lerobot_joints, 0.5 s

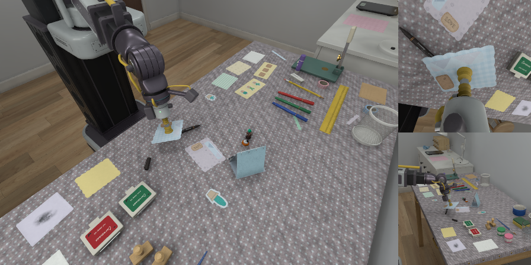R joints 15 84 34 34 0 -67 -57, 632 -156 71, 29 -8 -96, 63 -74 25, 0. Torso joints 560. Camera 933 -381 490, -42 50 -76, 77 64 0
{"j1.pos": 15.0, "j2.pos": 84.3, "j3.pos": 34.0, "j4.pos": 34.0, "j5.pos": 0.1, "j6.pos": -67.0, "j7.pos": -56.9, "grip.pos": 0, "t1.pos": 560.3}

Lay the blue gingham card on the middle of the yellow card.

{"j1.pos": 26.2, "j2.pos": 83.6, "j3.pos": 33.7, "j4.pos": 33.7, "j5.pos": 0.0, "j6.pos": -66.3, "j7.pos": -44.8, "grip.pos": 0, "t1.pos": 560.2}
